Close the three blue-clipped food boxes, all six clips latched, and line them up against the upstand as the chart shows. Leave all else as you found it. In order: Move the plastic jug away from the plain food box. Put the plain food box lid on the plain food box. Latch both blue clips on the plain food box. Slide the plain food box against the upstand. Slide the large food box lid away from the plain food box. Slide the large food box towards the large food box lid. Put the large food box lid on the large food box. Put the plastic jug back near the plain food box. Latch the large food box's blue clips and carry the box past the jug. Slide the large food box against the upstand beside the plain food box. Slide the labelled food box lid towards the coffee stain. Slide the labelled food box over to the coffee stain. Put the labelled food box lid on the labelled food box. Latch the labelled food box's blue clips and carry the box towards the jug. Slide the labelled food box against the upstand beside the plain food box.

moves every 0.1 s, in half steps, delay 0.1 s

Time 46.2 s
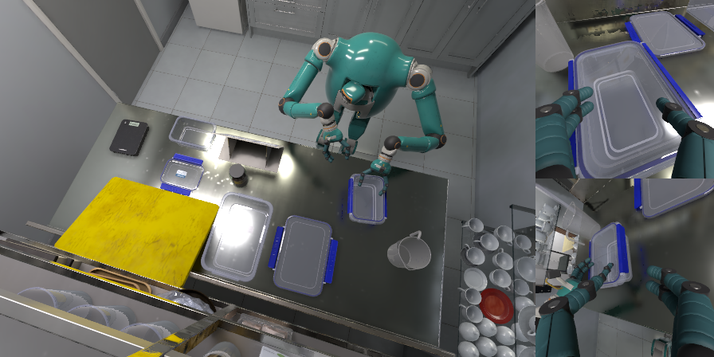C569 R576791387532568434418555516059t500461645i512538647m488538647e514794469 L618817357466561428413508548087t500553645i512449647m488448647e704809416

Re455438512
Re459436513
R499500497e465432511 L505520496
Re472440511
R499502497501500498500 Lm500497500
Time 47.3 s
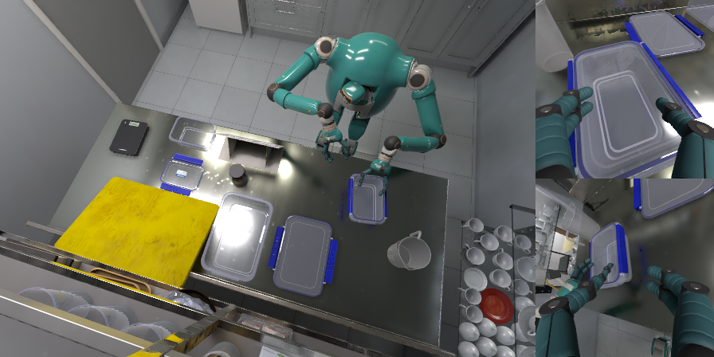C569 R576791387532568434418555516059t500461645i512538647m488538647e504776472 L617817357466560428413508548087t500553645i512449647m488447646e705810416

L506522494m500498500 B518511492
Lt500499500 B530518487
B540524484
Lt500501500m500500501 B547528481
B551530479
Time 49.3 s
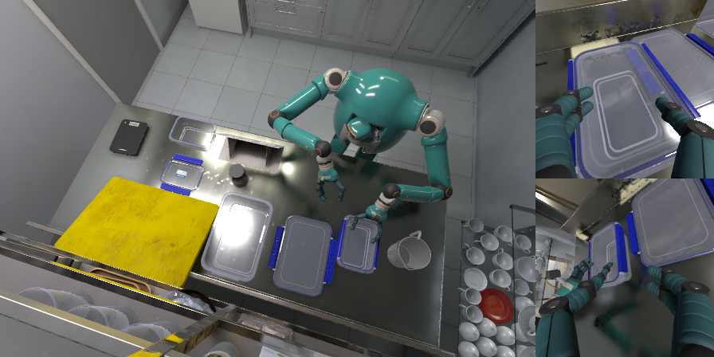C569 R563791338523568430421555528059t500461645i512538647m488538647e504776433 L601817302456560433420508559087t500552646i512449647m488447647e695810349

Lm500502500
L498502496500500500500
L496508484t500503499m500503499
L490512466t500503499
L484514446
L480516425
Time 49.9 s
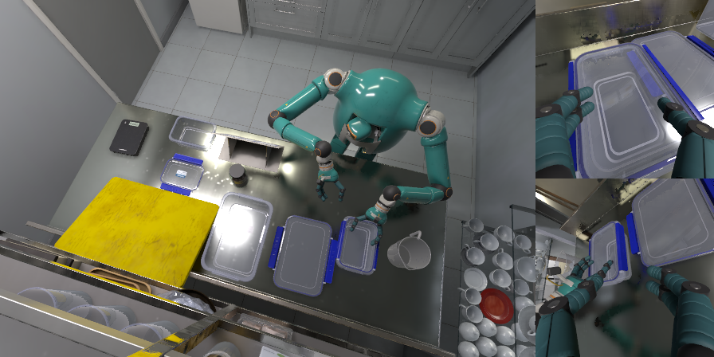C569 R563790338523568430421555528059t500461645i512538647m488538647e504776433 L599817297456559433420508560090t500556645i512449647m488450646e693809347

L478518414t500498500m500500501
L477520411502502497500m500499501
L479522412t500497500m500499501
L480522410t500497501m500499501
L480524410t500497501m500499501
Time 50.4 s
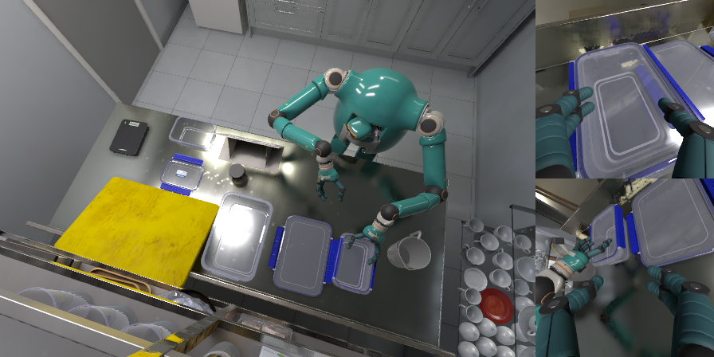C569 R563791338523568430421555528059t500461645i512538647m488538647e504776433 L593817274455559433421508561089t500555645i512449647m488449646e682804342

L479524415t500497501m500499501
L486524435t500497501
L492526455502500497500t500497501
L497526475
hold
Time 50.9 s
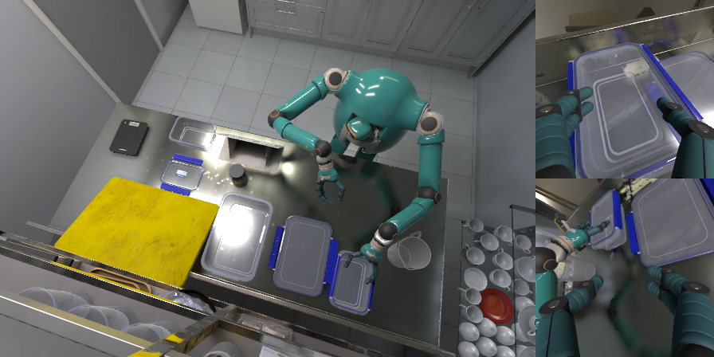C569 R563791338523568430421555528059t500461645i512538647m488538647e504776433 L588817258454559434421507561088t500554646i512449647m488447647e673799339

Lt500497500
hold
L504526493
L504524490
L502524485502498497500m500502501
L499526478
L500526474502496497500
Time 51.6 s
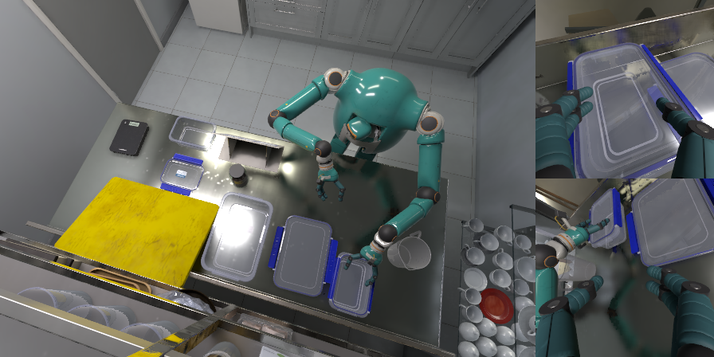C569 R563791338523568430421555528059t500461645i512538647m488538647e504776433 L588817256454559433421507561088t500553645i512449647m488447647e672799339

L500526474
L498526476
L497526477m500503500
L496526476
L496526476
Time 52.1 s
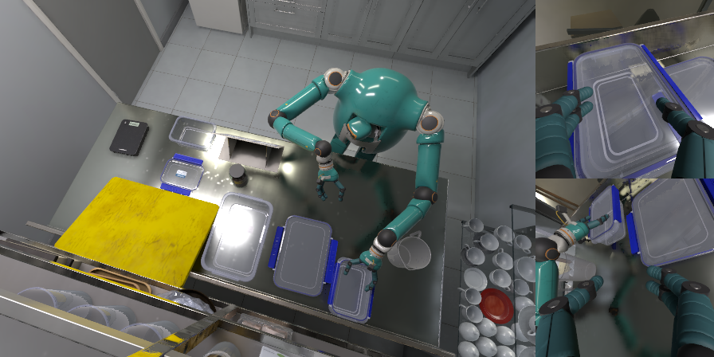C569 R563791339523568430421555528059t500461645i512538647m488538647e504776433 L587817250455559433420507560088t500553645i512449647m488447647e667796338

L497526475
L498526480
L499526486t500497501
L500526488
hold
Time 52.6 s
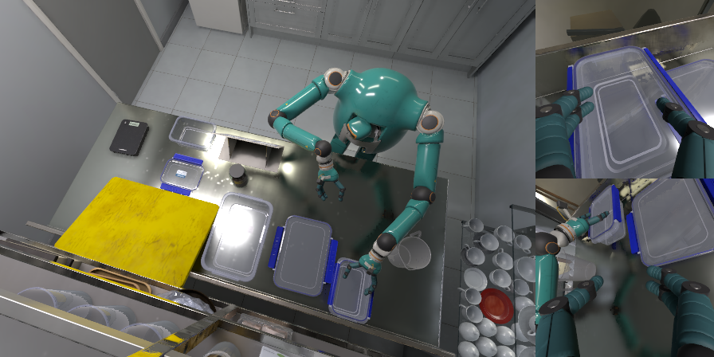C569 R563791339523568430421555528059t500461645i512538647m488538647e504776433 L586817247455559433420507560088t500554645i512449647m488449646e664795338

hold
hold
L501520494m500500501
L503514495
L505496503
R499498497 L508472517
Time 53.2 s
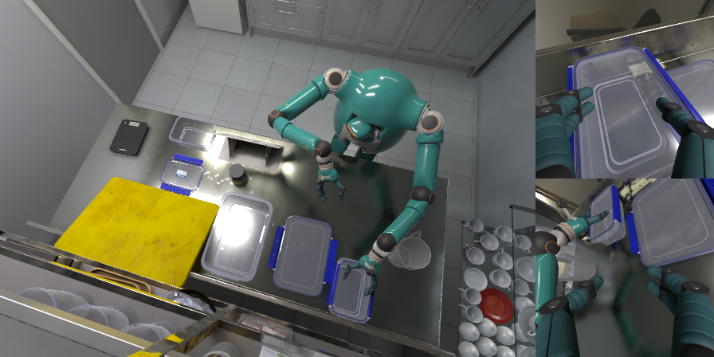C569 R563791338523568430421555528059t500461645i512538647m488538647e504777432 L586817247455560433420507560087t500553646i512449647m488449647e665795338

R496484502 L507438530
R493468507 L503414542t500505500i500495500m500495500
R487446513 L496404542t500514500i500487500m500487500e509464489
R479424515 L486396534t500522499i500482500m500479499e495452485
R475402518 L480390525t500516500i500483500m500486500e477444484
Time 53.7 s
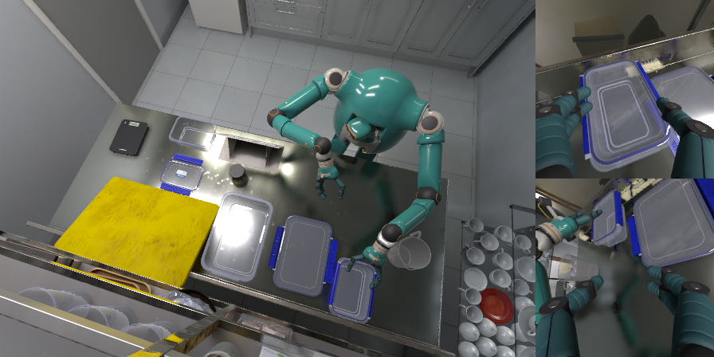C569 R561780340523567430421555528059t500461645i512538647m488538647e503769433 L586795256456559433420508560103t500560646i512440647m488440647e668787335

R472396523 L473396521t500509499m500490499e466442486
R466406529500500504500 L467416524t500505500
R458432535501502510500 L460456532i500499500
R448464543502504515500 L451508538503498499500t500501500
R441490551500504519500 L443548543
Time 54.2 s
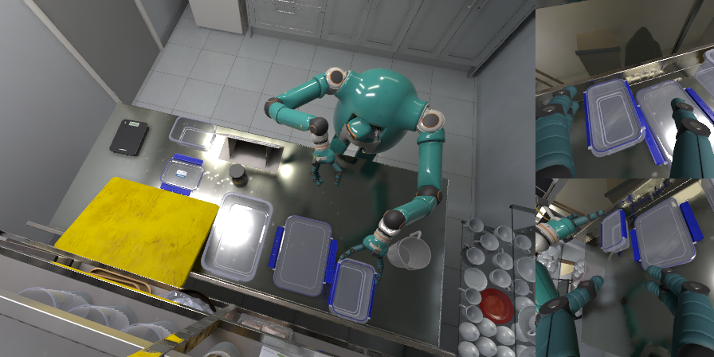C569 R551757348518569430419551529059t500461645i512538647m488538647e499755439 L578774264456560433420508560126t500576646i512426647m488426646e659778334

R433512555501504522500 L438578549500498500500
R431520559502504524500 L435592552500496500500
R433524560502504527500 L436594555e467546524
R432524557500504526500 L436596555503498499500e466542526
R431524559502504524500 L437596553e460544532
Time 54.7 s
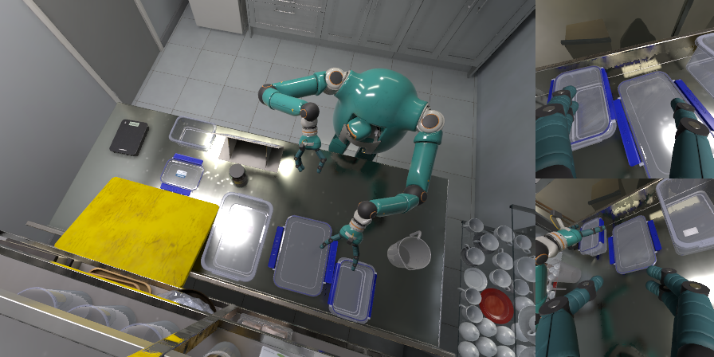C569 R533760364499571429410531532059t500461645i512538647m488538647e493755460 L560796278458561433419507558126t500575646i512426647m488426646e649790340

R433526560503504525500 L435598552502498501500e458544535
R433522560500504526500 L435596552500498500500
R434526558502504524500e503486595 L438594551501498498500
R440522552503504523500e509478590 L445582548
R451518543500504519500 L454570540502498501500
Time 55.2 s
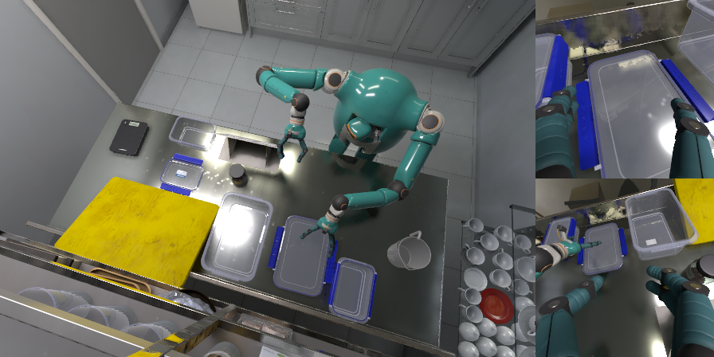C569 R514766381480569430407509536059t500461645i512538647m488538647e492751485 L543822292460562433417507556126t500575646i512426647m488426646e636800350

R465514530502502513500 L469552528
R480508518502500508500 L481530516
R491504506 L491514506
R497502501
hold
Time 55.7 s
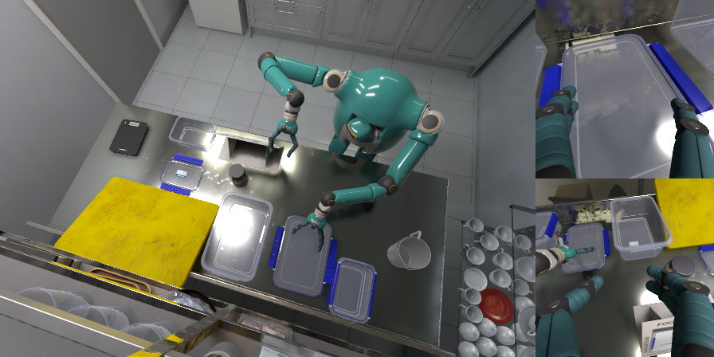C569 R507769387473567431407500537059t500461645i512538647m488538647e494749494 L536832298460563433417506555126t500575646i512426647m488426646e632803355

hold
L501508498
L501516498499500502500
L500524500
L502524501
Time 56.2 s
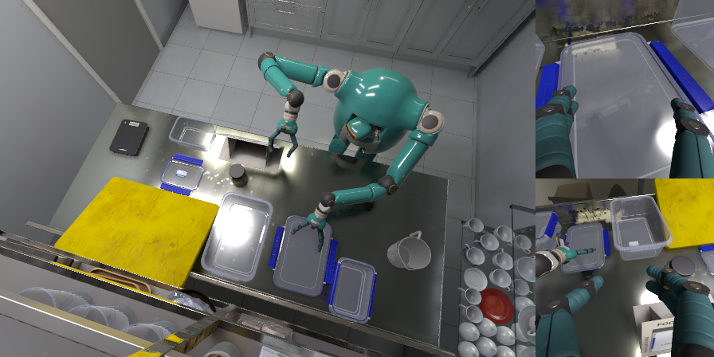C569 R507769387473567431407500537059t500461645i512538647m488538647e494749493 L537835297460562433417506555126t500575646i512426647m488426646e632804355

L501516503
hold
hold
hold
L500506500
L500514500
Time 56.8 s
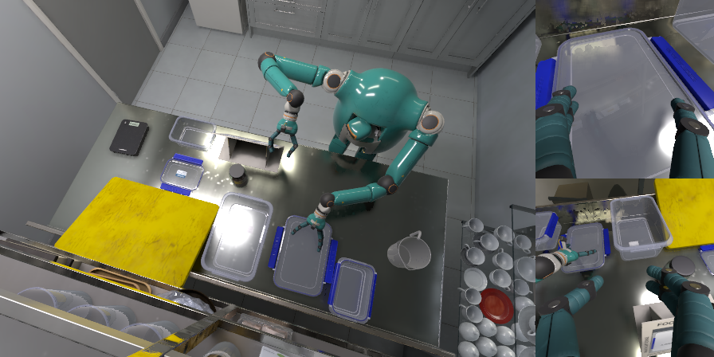C569 R507769387473567431407500537059t500461645i512538647m488538647e494749493 L537838298460562433417506555126t500575646i512426647m488426646e632805356

L500520500
L500522500
L500522500
L500520500
L500522500
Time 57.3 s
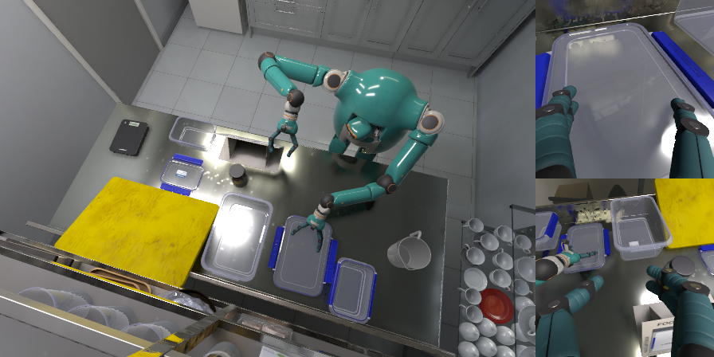C569 R507768387473567431407500537059t500461645i512538647m488538647e494749493 L536841297459561433417504555126t500575646i512426647m488426646e632806357

hold
L503520499t500501499
Lt500502499
Lm500502501
Lt500503499
hold
B497499500
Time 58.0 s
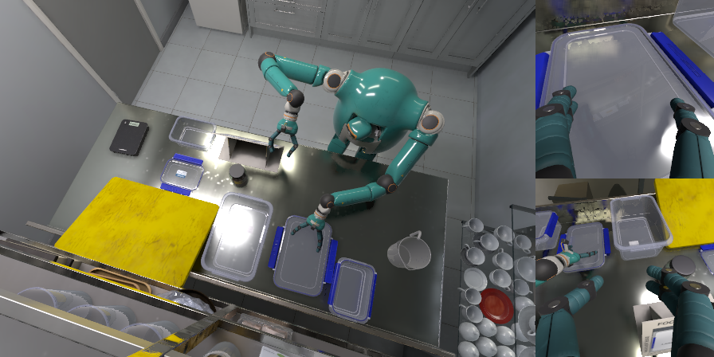C569 R507769387473567431407500537059t500461645i512538647m488538647e494749493 L536841298458561433417504555126t500574646i512426647m488425646e632807357

Lt500503499m500502502 B487497500
B474494500
L507518511500498496500m500504502 B461491500
B451488500
Lm500504501 B445486500
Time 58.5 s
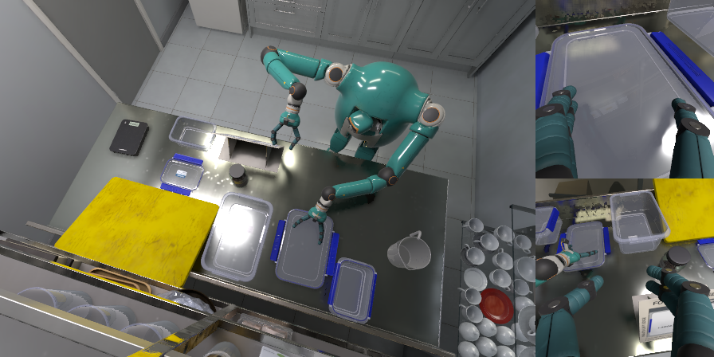C569 R512769402473567431407500537059t500461645i512538647m488538647e500749509 L541841313458560432417505555126t500576645i512426647m488425647e637807373

B443486500
B444487500
B449488500
Lt500499500 B457490500
B468492500
